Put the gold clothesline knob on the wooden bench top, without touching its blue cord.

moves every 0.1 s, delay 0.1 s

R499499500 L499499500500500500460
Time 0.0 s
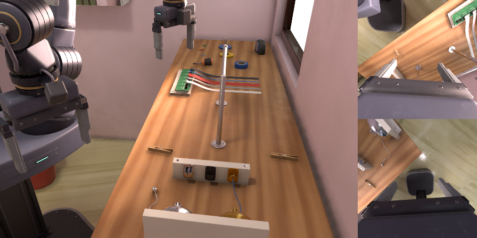C531 R443587361500600500428500430110e369506372 L496576465500600500572500570110e423502487

L499500497500498500460
L500501492500495501460
L501502483499489501500
L503504474499482502460
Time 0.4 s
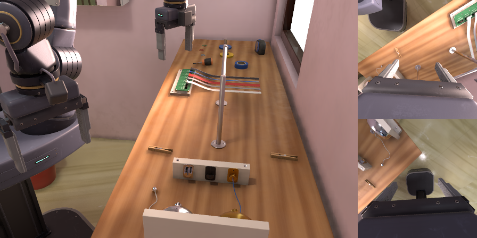C531 R443587362500600500428500430110e369506372 L497576462499600500567501574090e424502486

L505506466499477503460
L507509459499473504460
L508511455498469504471
L509513454498468504500
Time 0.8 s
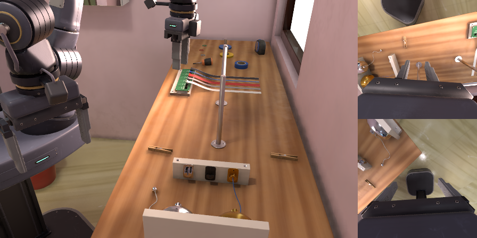C531 R443587361500600500428500430110e369506372 L500580446494600497536505593033e433503483

L511514453498467504500
L513516453498466504500
L514519454498466504500
L515521457498467504500
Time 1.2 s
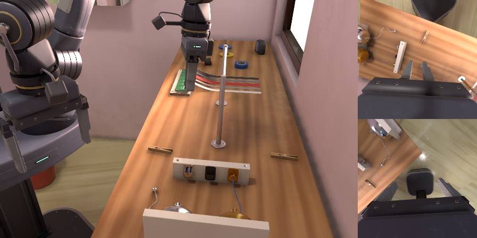C531 R443587361500600500428500430110e369506372 L506587425490599491485508599025e447507474

L516523460498467504500
L518526461498466504500
L520529464498466504500
L521531468498466504500
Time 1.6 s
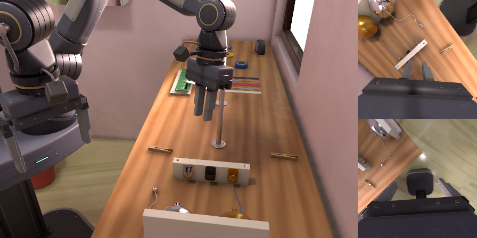C531 R443587361500600500428500430110e369506372 L513598407490598484439507579025e459513462

L523534472498467504500
L523534477498468503500
L522532483498471503500
L519529489498475502500
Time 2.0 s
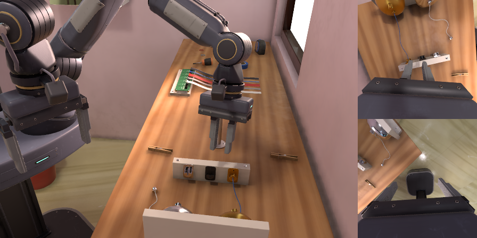C531 R443587361500600500428500430110e369506372 L523614395493597477408502540025e468522450

L514522494499481501500
L509514497500487501500
L505506498499493500500
hold
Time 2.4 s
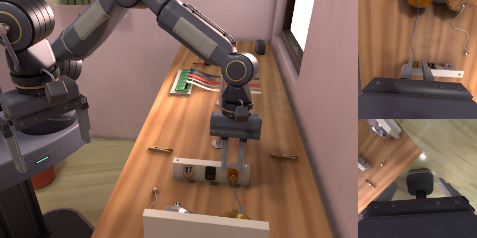C531 R443587361500600500428500430110e369506372 L529623392496597475401500516025e473529445

L499499501500500500500
L499499501
hold
L499500500502503499500
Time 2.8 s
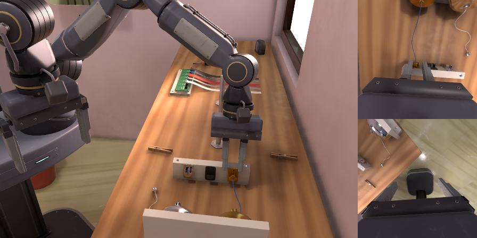C531 R443587361500600500428500430110e369506372 L530623393496597474401500515025e473529445

L499502499504509498500
L500503498506512498500
L500503498507513498500
L500503499507513497500
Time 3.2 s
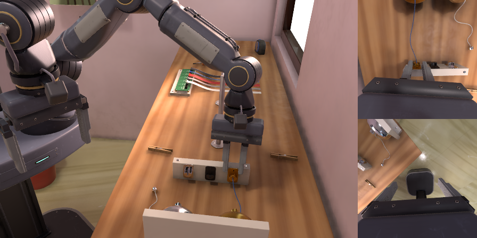C531 R443587361500600500428500430110e369506372 L530624392495598482404501528025e474531442

L500503499506513497500
L499503499506512497500
L499504499506512498500
L499504499505509498500
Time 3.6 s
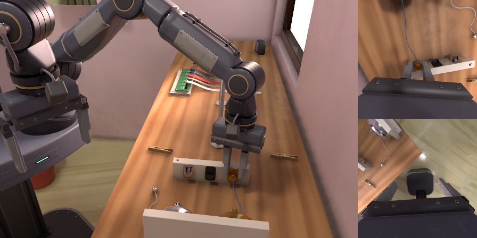C531 R443587361500600500428500430110e369506372 L530626392497600492411501546025e474533437

L499506500502504499500
L499506500
L499505501
L499503500
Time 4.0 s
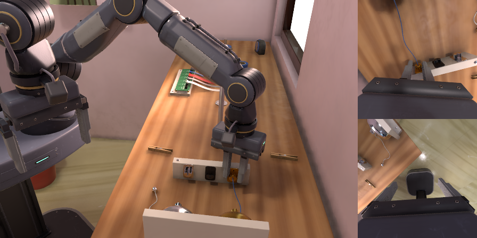C531 R443587361500600500428500430110e369506372 L531629392497600495414500551025e474535435

L499503500
hold
hold
R499500500 L499502500500500500497
hold
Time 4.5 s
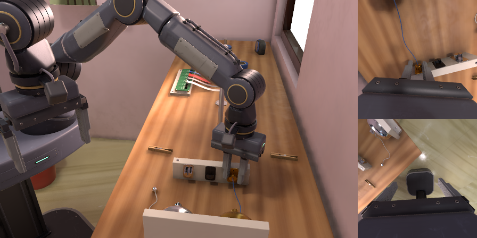C531 R443587361500600500428500430110e369506372 L531630392497600495414500551025e475536435

hold
hold
L500502499500500499497
hold
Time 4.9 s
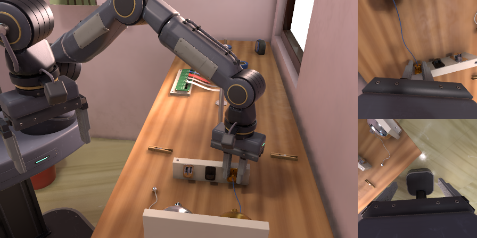C531 R443587362500600500428500430110e369506372 L530630392497600496414499551021e475536435

L500502499499500499497
hold
L501502499499500500497
hold
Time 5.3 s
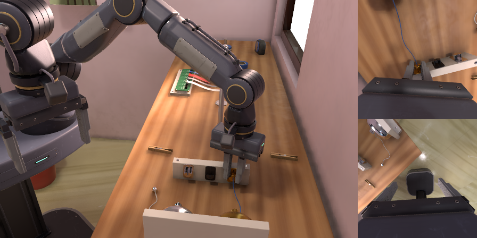C531 R443587361500600500428500430110e369506372 L530630392497600496414499551017e475536435

L501502499500500499497
hold
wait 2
L502501500
L503500500498500500500
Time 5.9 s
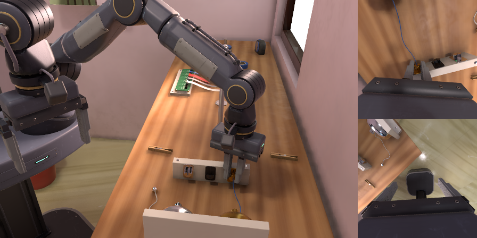C531 R443587361500600500428500430110e369506372 L530630392497600497414499551017e475536434

L503499500498500502500
L503498500497497504500
L504498500496492505500
L505498500495488506500
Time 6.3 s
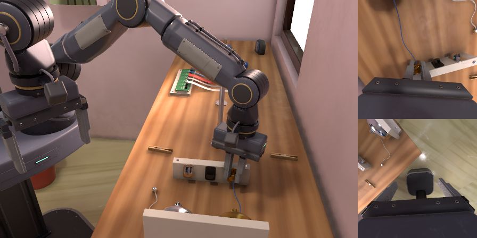C531 R443587361500600500428500430110e369506372 L530629392492599494413496550017e476538435

L505497500495484506500
L505498501495483505500
L505499501496482504497
L504499501497487502500
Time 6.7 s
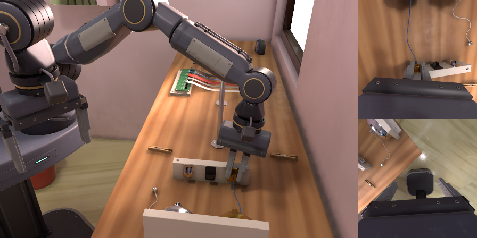C531 R443587361500600500428500430110e369506372 L531629392483597485406488530015e479541438

L503498500498494500500
hold
hold
hold
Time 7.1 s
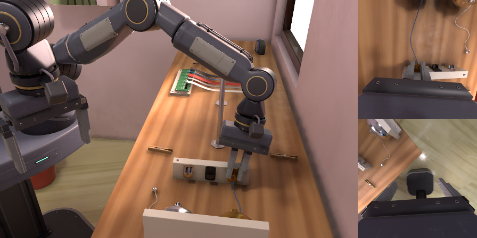C531 R443587361500600500428500430110e369506372 L531629392481596480403485519015e480541439

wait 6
L504498500
L505498500
hold
hold
hold
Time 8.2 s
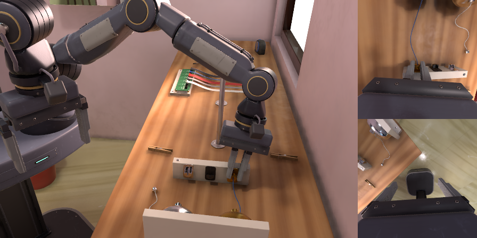C531 R443587361500600500428500430110e369506372 L531629392481596480403484519015e480541439

L504499500
L503499500
L502499500
L502499500500500498497
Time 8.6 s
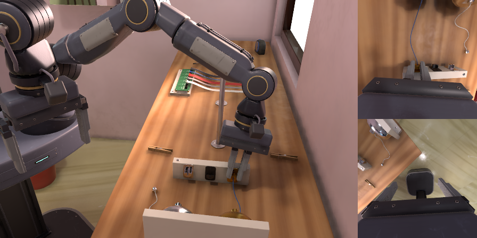C531 R443587361500600500428500430110e369506372 L531629392481596480403485519014e480541439

hold
hold
hold
hold
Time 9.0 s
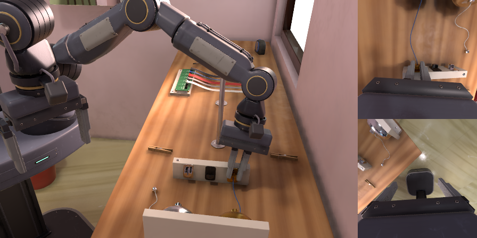C531 R443587361500600500428500430110e369506372 L531629392481596481403485519013e480541439

hold
L502499501499500498497
L501500501
L500500501
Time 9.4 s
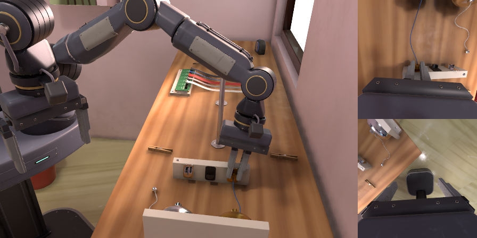C531 R443587361500600500428500430110e369506372 L531629392481596480403485520013e479540440

L500499501
hold
L500498501
L500495501
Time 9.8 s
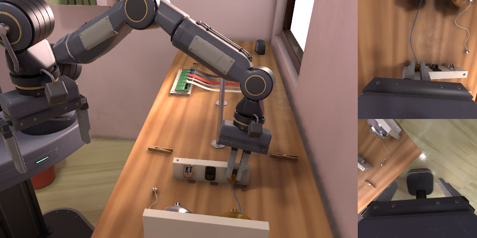C531 R443587361500600500428500430110e369506372 L531629392482596480403486520013e479540440

L499492501
L499491500500500500497
L499492500
L499495500
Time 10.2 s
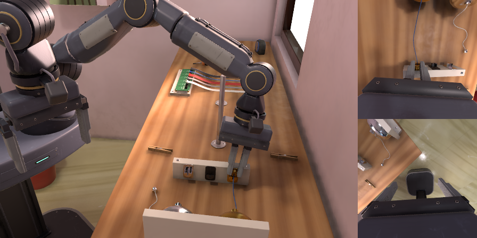C531 R443587362500600500428500430110e369506372 L531626392482596480403486520013e479538440

hold
hold
L498499500
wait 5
L498498500
hold
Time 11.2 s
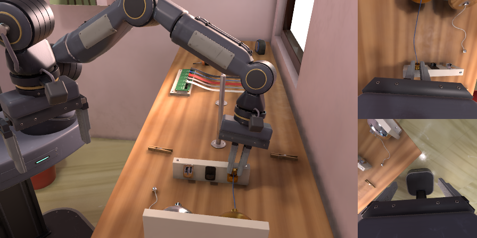C531 R443587361500600500428500430110e369506372 L531625392482596480403486520013e478538440

L498498500
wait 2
L497498497500499499500
L495498493500498499500
L490498490500496500500e498498499
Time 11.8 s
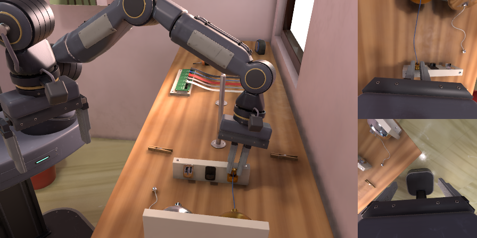C531 R443587362500600500428500430110e369506372 L530625392483596480403487519013e478537440

L486499489500492500500
L481501489500488500500
L476503491500485500500
L473506495500483500500
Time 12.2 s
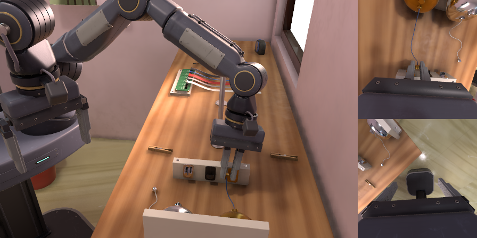C531 R443587362499600500428500430110e369507372 L525625387485596478401486507013e475534440

L472509499500482500500
L473511502500482500500
L475511504500483500500
L480510504500486500500
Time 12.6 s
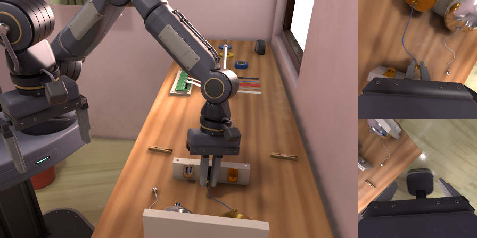C531 R443587361499600500428500430110e369507372 L513629386491596475403486481013e469526440

L486508503500491500500
L491506501500495500500
L495505500
L497504501500499500500
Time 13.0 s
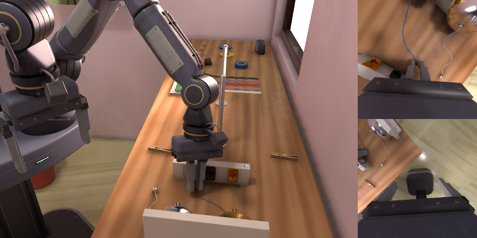C531 R443587361500600500428500430110e369507372 L507634387495596474407486466013e466523440

L499503501
hold
L499502501501500500497
hold
